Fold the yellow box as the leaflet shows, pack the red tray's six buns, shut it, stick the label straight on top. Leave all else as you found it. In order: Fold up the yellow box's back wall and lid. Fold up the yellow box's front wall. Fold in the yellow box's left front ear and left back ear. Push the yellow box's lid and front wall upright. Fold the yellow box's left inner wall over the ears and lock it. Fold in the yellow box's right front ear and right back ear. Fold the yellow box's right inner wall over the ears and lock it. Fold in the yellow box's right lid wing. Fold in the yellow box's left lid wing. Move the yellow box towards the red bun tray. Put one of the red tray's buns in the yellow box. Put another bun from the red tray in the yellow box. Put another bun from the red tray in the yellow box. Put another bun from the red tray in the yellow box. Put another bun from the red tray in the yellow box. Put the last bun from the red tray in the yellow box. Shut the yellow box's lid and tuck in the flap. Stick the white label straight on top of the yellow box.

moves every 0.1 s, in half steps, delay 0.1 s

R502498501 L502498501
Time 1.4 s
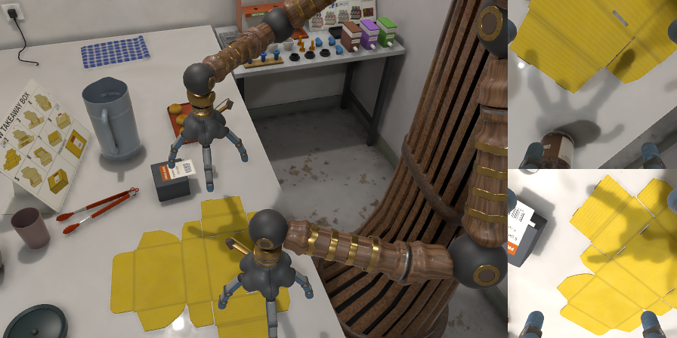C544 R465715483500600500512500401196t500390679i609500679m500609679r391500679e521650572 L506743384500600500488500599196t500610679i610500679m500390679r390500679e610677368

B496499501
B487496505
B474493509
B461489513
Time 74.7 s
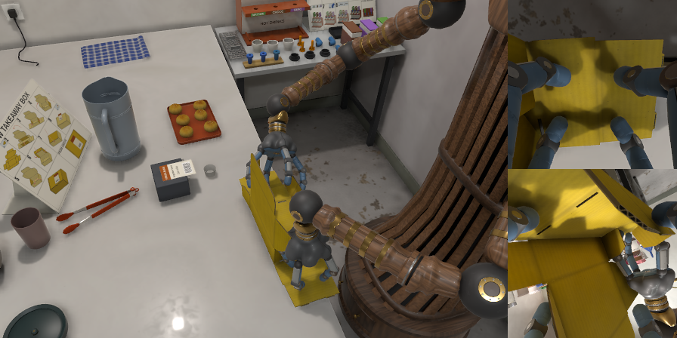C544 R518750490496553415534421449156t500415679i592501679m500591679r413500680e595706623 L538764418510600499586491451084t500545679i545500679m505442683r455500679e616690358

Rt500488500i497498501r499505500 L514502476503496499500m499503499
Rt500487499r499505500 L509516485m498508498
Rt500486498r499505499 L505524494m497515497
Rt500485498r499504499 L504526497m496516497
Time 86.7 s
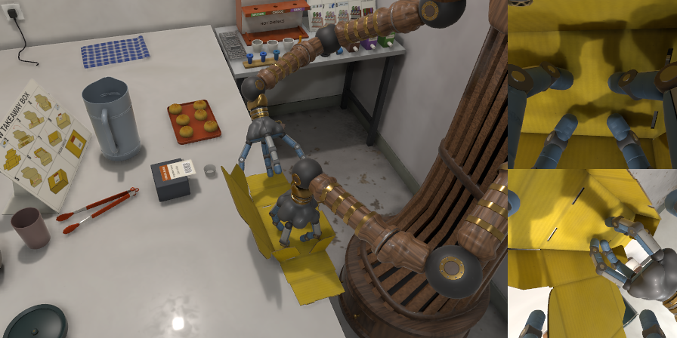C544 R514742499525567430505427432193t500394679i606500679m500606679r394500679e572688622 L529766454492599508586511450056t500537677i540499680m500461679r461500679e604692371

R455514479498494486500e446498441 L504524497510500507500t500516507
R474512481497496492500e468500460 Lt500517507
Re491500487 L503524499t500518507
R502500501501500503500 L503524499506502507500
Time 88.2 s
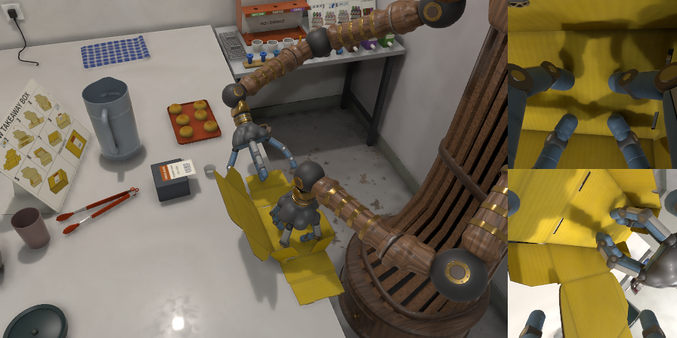C544 R507744496533563430501425434193t500394679i606500679m500606679r394500679e562686612 L529766454491599512586513450057t500537677i540500679m500461679r460500679e606693370

R486496493510498483500 L503524495516498499500t500520506
R488494483509492485500i503500500 L503524495514498498500
R501496470501488494500t500499500
R508496464496486498500
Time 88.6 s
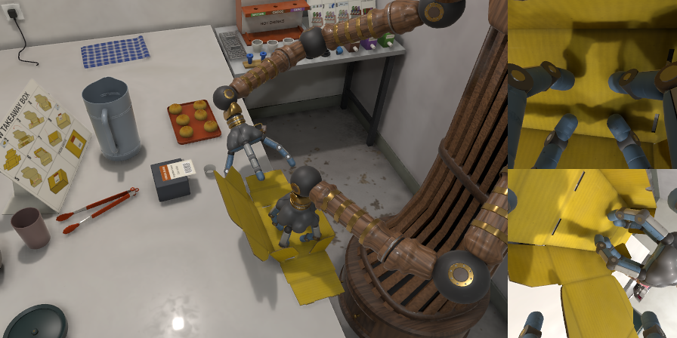C544 R505743493542563434497429430196t500390679i610500679m500610679r390500679e556683606 L529766454494598517587513452057t500537678i540500679m500461679r461500678e608694369

R513498464496486500500 Lt500520506r499500501
R517496473496490503500
R524492491499494506500e500494509
R529494505501496516500
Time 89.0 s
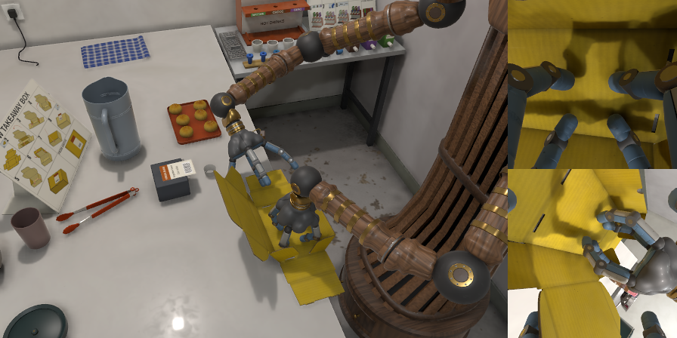C544 R509742487547561436504427432196t500390679i610500679m500610679r390500679e553684600 L529766454494598517587513452057t500537677i540500679m500461679r461500678e608694369

R531502508500498524500 Lr499500502
R532508506499500526500
R532510506500500529500
R531512506502500529500
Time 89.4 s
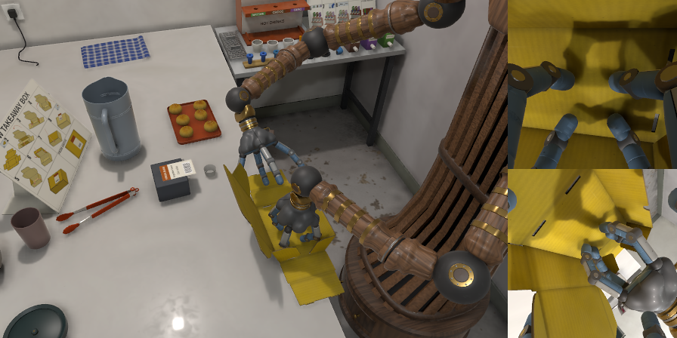C544 R515743489536569437517428432196t500390679i610500679m500610679r390500679e558684609 L529766454494598517587514452058t500538678i540500679m500461679r461500678e608694369

R531512506502500529500e534502540 Lr498500501
R531514504500502529500e537502539
R530516503500504529500
R525518499503506530500 Lr497500502
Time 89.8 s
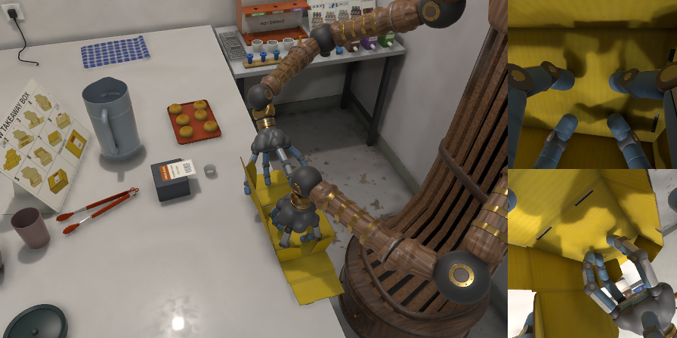C544 R521747490519575436532434432196t500390679i610500679m500610679r390499679e567686619 L529766454494598517587514452058t500538678i540500679m500461679r461500678e608694369

R514520493505508531500r501501501
R506514492503506521500
R503506495502502510500
Lt500518506r496499502
